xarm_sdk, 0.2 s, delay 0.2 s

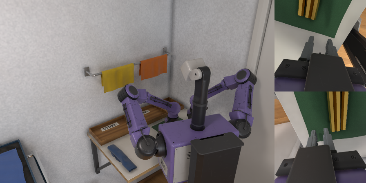R 433 -201 47, 0 0 -100, 94 33 0, 20. L 371 -17 58, 0 1 -100, -90 -44 0, 35. Base. Camera -752 485 1001, 87 -22 -45, -26 -97 -3
right.set_servo_cartesian([433.0, -201.4, 47.0, 179.8, -0.1, 109.5])
right.set_gripper_position(177)
left.set_servo_cartesian([371.1, -16.9, 57.8, -179.9, 0.3, -64.2])
left.set_gripper_position(312)
base.move(0.0, 0.0, 0.0)

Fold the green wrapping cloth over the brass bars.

right.set_servo_cartesian([421.1, -216.8, 30.5, 180.0, 0.1, 109.5])
left.set_servo_cartesian([364.9, -57.9, 30.4, -180.2, 0.1, -69.2])
base.move(0.2, 0.0, 0.0)
